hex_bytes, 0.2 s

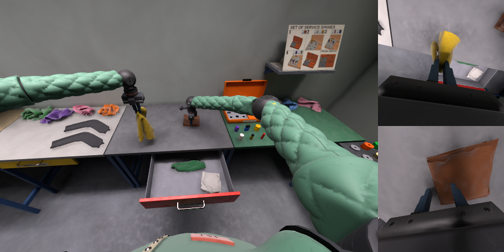R 22 741 800, 0 100 3, 5 -3 100, 47. L -316 487 624, 0 100 0, 100 0 7, 11. Base. Head -5 44. Camera 1579, 0 70 71, 100 0 0

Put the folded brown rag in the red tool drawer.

80C7FE89880080080090B800800800800800800F01800800800800800
